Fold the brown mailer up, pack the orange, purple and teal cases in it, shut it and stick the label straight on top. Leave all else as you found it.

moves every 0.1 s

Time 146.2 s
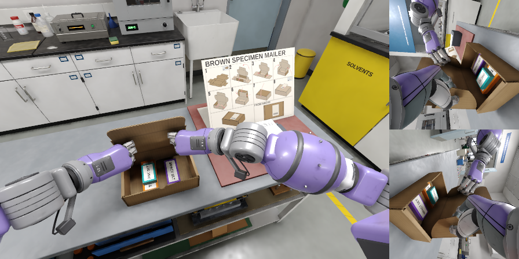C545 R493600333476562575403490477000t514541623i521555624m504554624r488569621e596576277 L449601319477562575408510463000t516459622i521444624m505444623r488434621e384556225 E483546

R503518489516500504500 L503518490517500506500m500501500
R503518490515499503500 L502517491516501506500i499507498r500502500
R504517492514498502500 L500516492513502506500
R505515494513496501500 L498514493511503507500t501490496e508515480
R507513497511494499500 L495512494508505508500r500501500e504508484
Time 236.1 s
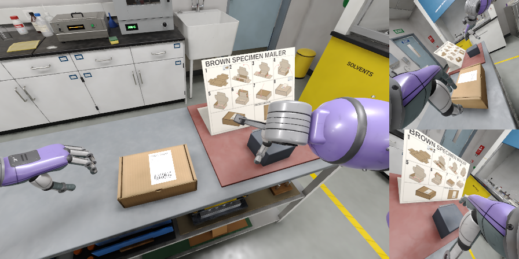C545 R552595331504599510548489587096t515464606i521630607m504631608r488631605e610548281 L432593299519597518431526432042t515481625i521425626m504425626r488424622e379543208 E483546

R475501508502471498500
R477501508502473499500
R486500504501484500500 L500500500
hold
hold
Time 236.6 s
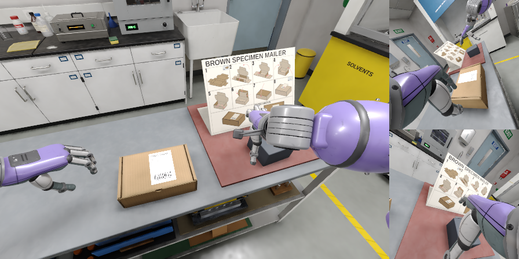C545 R542595333502599514513486598096t515464606i521630607m504631608r488631605e611547280 L432593299519597518431526432042t515481625i521425626m504425626r488424622e379543208 E483546

R500501501500500500500
hold
R500500500
hold
hold
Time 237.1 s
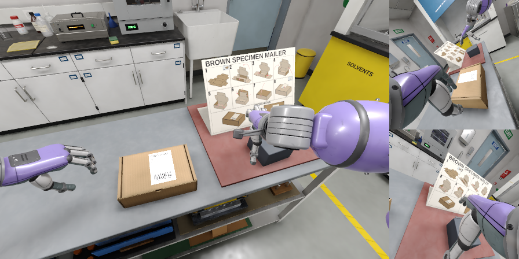C545 R542595333502599513513486598096t515464606i521630607m504631608r488631605e611548280 L432593299519597518431526432042t515481625i521425626m504425626r488424622e379543207 E483546

hold
hold
hold
hold
hold
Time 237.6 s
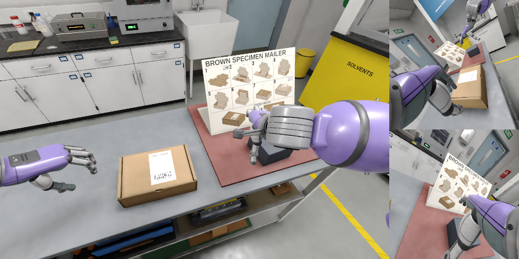C545 R542595333502599514513486598096t515464606i521630607m504631608r488631605e611548280 L432593299519597518431526432042t515481625i521425626m504425626r488424622e379543207 E483546

done
